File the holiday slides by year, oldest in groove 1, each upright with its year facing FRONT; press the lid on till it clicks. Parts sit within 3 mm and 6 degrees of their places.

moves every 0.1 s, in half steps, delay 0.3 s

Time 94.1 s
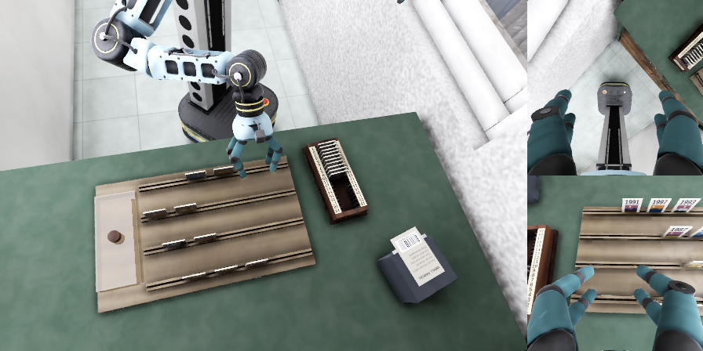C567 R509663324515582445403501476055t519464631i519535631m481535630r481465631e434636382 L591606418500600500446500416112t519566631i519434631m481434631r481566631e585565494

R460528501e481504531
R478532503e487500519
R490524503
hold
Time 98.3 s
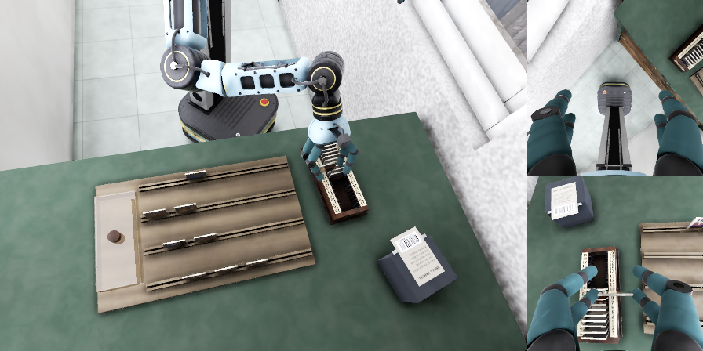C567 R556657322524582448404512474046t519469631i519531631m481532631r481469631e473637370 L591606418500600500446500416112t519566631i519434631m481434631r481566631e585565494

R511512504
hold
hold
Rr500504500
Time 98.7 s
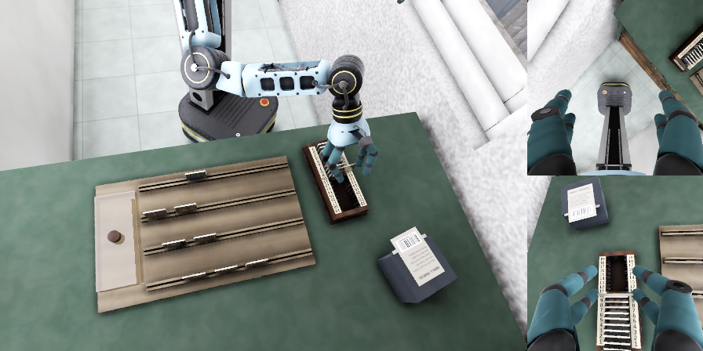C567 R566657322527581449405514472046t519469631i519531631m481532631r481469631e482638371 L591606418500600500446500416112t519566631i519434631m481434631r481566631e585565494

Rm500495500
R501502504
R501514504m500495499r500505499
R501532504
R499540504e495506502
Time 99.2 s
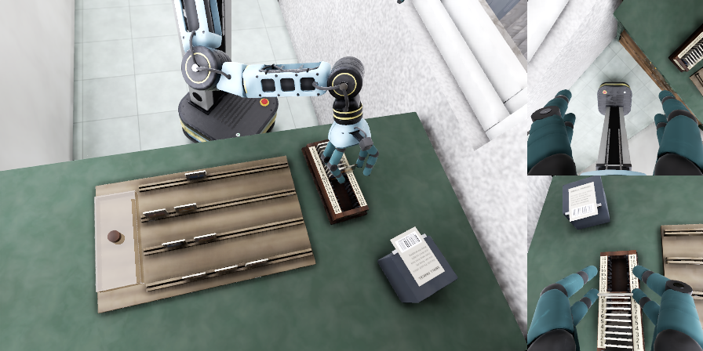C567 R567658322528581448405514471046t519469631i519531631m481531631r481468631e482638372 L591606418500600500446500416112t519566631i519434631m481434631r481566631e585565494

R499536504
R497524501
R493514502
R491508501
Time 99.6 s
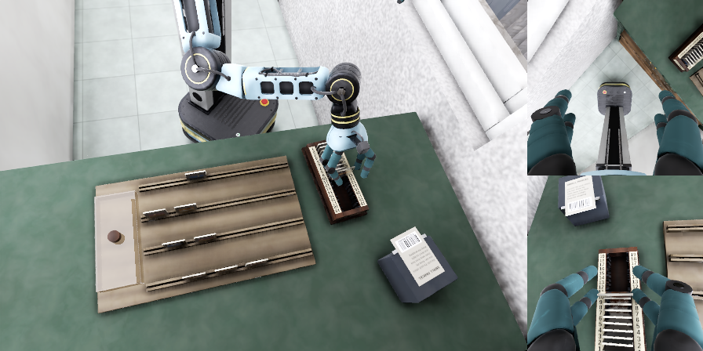C567 R567663322527581448405514471046t519469631i519531631m481531631r481469631e481639372 L591606418500600500446500416112t519566631i519434631m481434631r481566631e585565494

R491504501
R496506501499500502500
R499510502498500506500
R505518504496500511500
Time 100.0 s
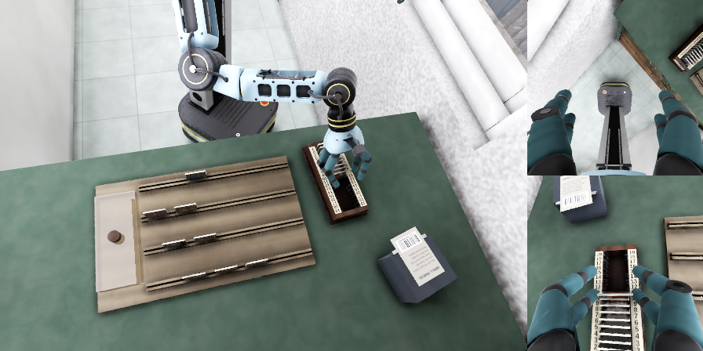C567 R566666322528581448405514471046t519469631i519531631m481531631r481469631e480640373 L591606418500600500446500416112t519566631i519434631m481434631r481566631e585565494

R511524506494500517500t500498500i500503500m500498500r500504499
R513526507493500519500t500497500i500504500m500500499r500502499
R510526508494500517500t500498500i500502500m500500499r500503499
R506518506t500496500i500504501m500503500r500499500
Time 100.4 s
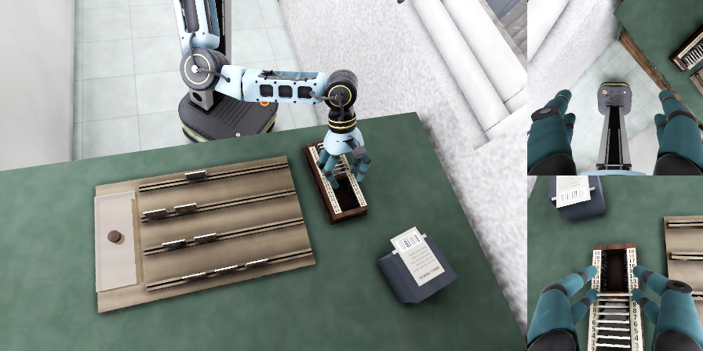C567 R566668322524582448405510471046t519469631i519531631m481531631r481468631e480640373 L591606418500600500446500416112t519566631i519434631m481434631r481566631e585565494

Rm500504501r500498500
Ri500502500m500504501r500497500
Ri500501500r500497500
R499500502
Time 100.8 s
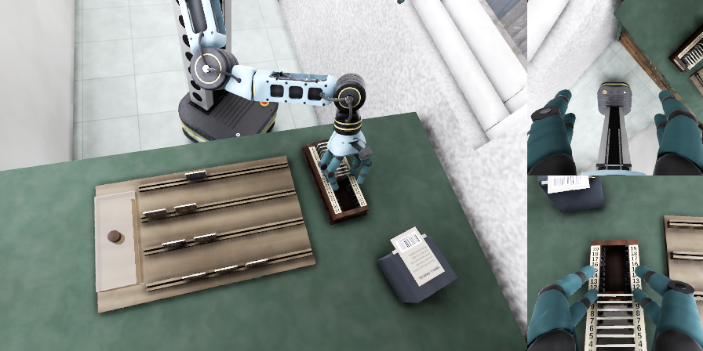C567 R568672322517582445404500471054t519465631i519535631m481533631r481468631e486640374 L591606418500600500446500416112t519566631i519434631m481434631r481566631e585565494

Rr500498501
hold
Rr500499500
hold
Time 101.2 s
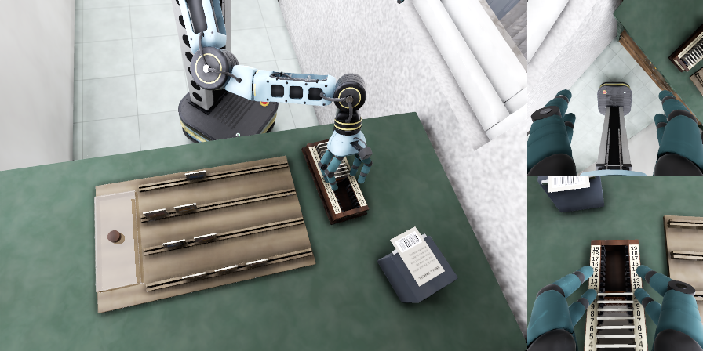C567 R568672322517582445404500471056t519464631i519536631m481536631r481465631e486640374 L591606418500600500446500416112t519566631i519434631m481434631r481566631e585565494

Rt500501500i500499500m500499500r500501500
R499496502t500503499i500495499m500495499r500505499
R499488502t500501500i500499500m500499500r500501500
R497474503
R492460504
R471458503
R444464502500502500500
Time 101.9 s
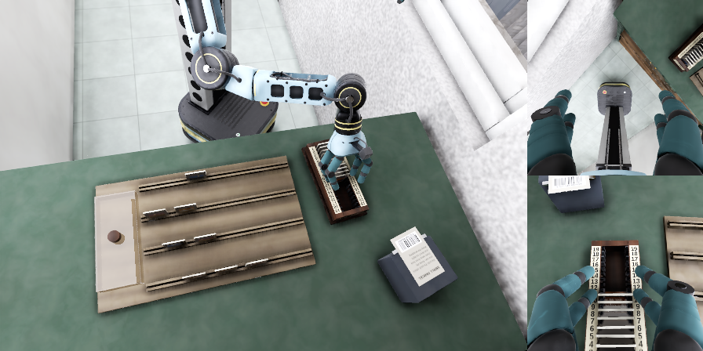C567 R568671322517582445404500471052t519465631i519534631m481534631r481466631e486640374 L591606418500600500446500416112t519566631i519434631m481434631r481566631e585565494

R413478501e424494482
R388490499500504500500e398490483
R374498498e379482487
R367502500501504503500e371472493
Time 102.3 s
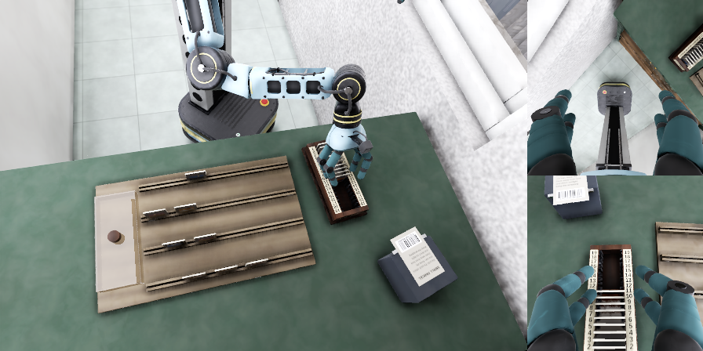C567 R564665322517582445404501471054t519465631i519535631m481535631r481465631e482639372 L591606418500600500446500416112t519566631i519434631m481434631r481566631e585565494

R364502501501504503500
R366500502501504503500e370450510
R368500503e378464529
R368500503501504503500e392486549
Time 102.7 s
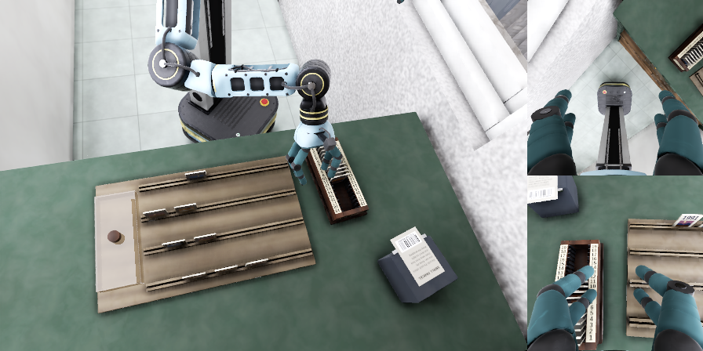C567 R543664322517581444404501473054t519465631i519535631m481535631r481465631e461636370 L591606418500600500446500416112t519566631i519434631m481434631r481566631e585565494

R366500502
R362500501
R360502500499506504500
R358502499
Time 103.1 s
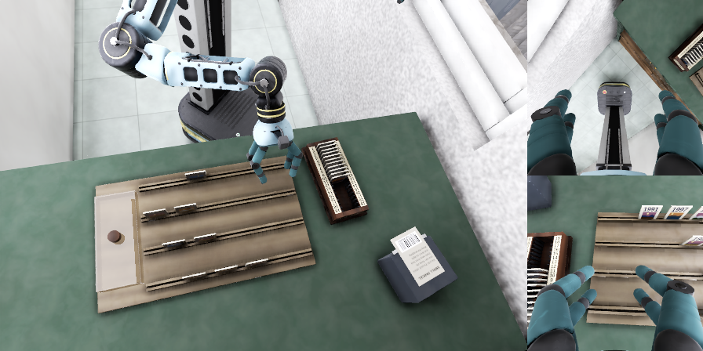C567 R520663322516582445403501474054t519465631i519535631m481535631r481465631e439630375 L591606418500600500446500416112t519566631i519434631m481434631r481566631e585565494

R367502498499506504500e445518591
R377504499e455508580
R401510499499504502500
R423518501499504502500
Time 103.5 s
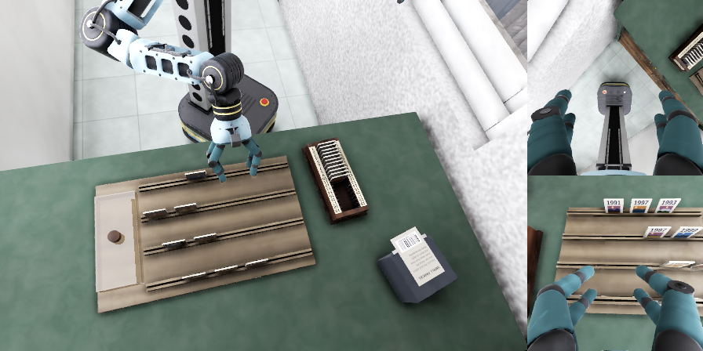C567 R497663322515582445403501476054t519465631i519535631m481535631r481465631e425636391 L591606418500600500446500416112t519566631i519434631m481434631r481566631e585565494

R451526502
R471530503
R487526502499502502500
hold
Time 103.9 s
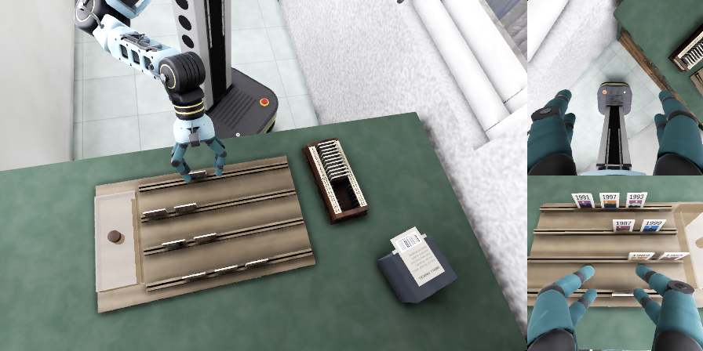C567 R479665321514582444403501477054t519465631i519535631m481535631r481465631e419638405 L591606418500600500446500416112t519566631i519434631m481434631r481566631e585566494

hold
hold
hold
R501510503
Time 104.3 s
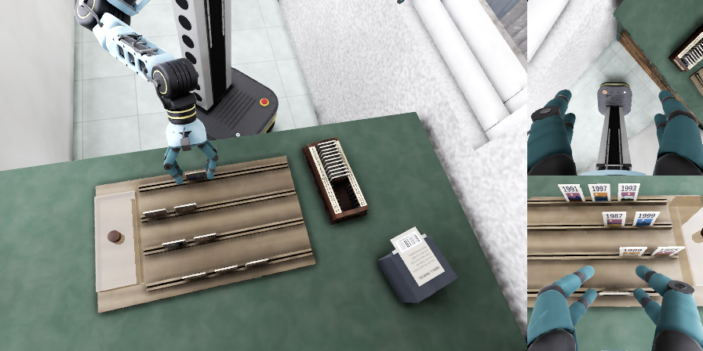C567 R475669321513582444402500478054t519465631i519535631m481535631r481465631e418639408 L591606418500600500446500416112t519566631i519434631m481434631r481566631e585566494

R501520503
R501526503
R501522503t500504500i500496500m500496500r500504500
R501516504t500504499i500494499m500494499r500505499e498496499
R499510502t500504500i500497500m500497500r500503500
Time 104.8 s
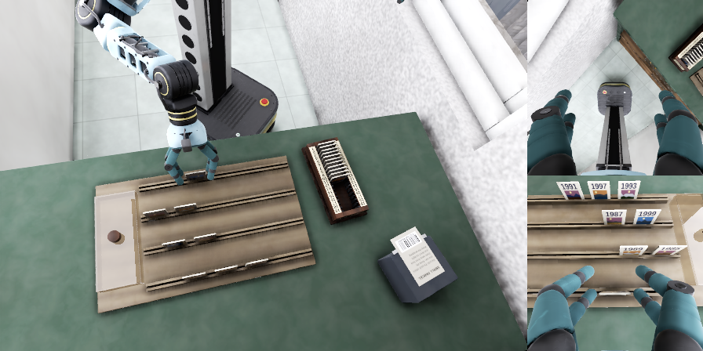C567 R475670321512582444402500479054t519465631i519535631m481535631r481465631e418639408 L591606418500600500446500416112t519566631i519434631m481434631r481566631e585565494

Rt500503499i500496499m500495499r500505499
R499502502t500501500i500500501m500499500r500501500
Ri500501500
Ri500501500
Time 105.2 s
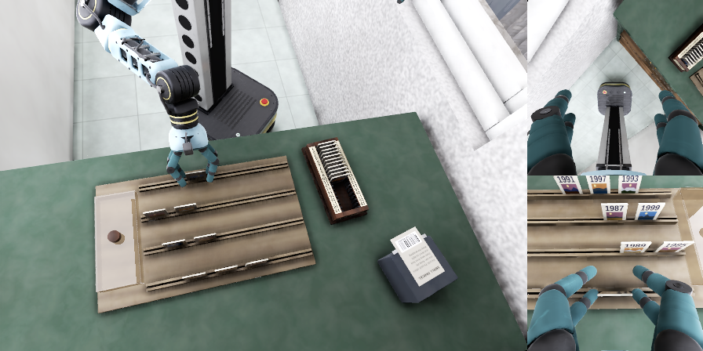C567 R476674321512582444402500479046t519468631i519531631m481532631r481468631e418639409 L591606418500600500446500416112t519566631i519434631m481434631r481566631e585565494

Rr500502501
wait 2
R499490502r500502500
R499478504
R501454503m500498500
R503436503r500502499
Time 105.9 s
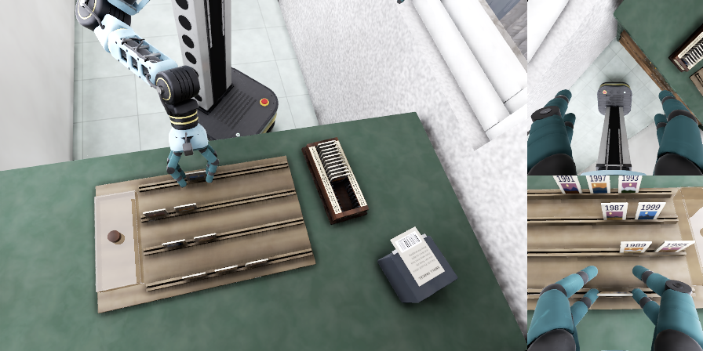C567 R476674321512582444402500479045t519469631i519531631m481532631r481468632e418639409 L591606418500600500446500416112t519566631i519434631m481434631r481566631e585565494

R515428501e504486465
R531432502e508482454
R563450501501498498500e518482436
R593470501501498496500e530480421
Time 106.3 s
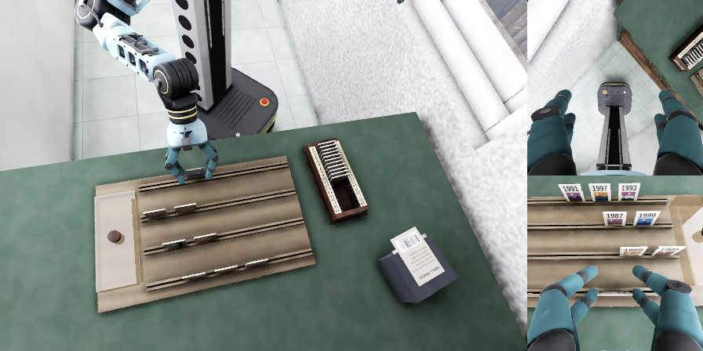C567 R476667321512582444402500479045t519469631i519531631m481531631r481469632e418639407 L591606418500600500446500416112t519566631i519434631m481434631r481566631e585565494

R613488499502496494500e537476411
R621496500500496494500e545468408
R623500501500496494500e551460408
R623500501500496494500e556446407
